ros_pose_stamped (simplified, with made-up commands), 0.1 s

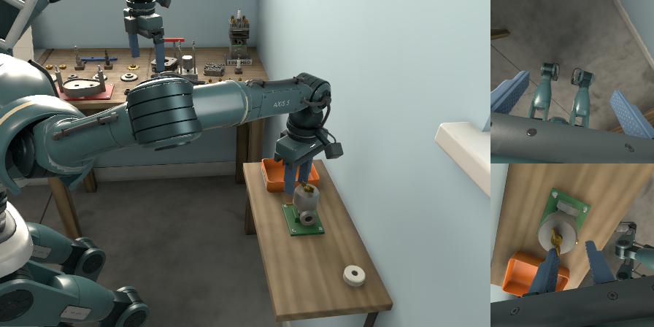R 432 -499 103, 0 0 -100, -100 -3 0, 36. L 416 23 220, 0 0 -100, 0 -100 0, 110. Base. Camera -111 -878 622, 58 57 -59, 72 -69 4
right_pose: {position: {x: 0.4322, y: -0.4985, z: 0.1034}, orientation: {x: -0.716, y: 0.698, z: 0.001, w: 0.000}}
right_gripper: {position: 0.0365}
left_pose: {position: {x: 0.4161, y: 0.0225, z: 0.2198}, orientation: {x: 1.000, y: 0.000, z: 0.000, w: 0.000}}
left_gripper: {position: 0.1100}
base: {forward: 0.0000, left: 0.0000, turn_left: 0.000}

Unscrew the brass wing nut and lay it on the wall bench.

right_pose: {position: {x: 0.4156, y: -0.4994, z: 0.1034}, orientation: {x: -0.691, y: 0.723, z: 0.005, w: 0.001}}
right_gripper: {position: 0.0362}
left_pose: {position: {x: 0.4161, y: 0.0223, z: 0.2198}, orientation: {x: 1.000, y: 0.000, z: 0.000, w: 0.000}}
base: {forward: -0.0001, left: 0.0000, turn_left: 0.000}
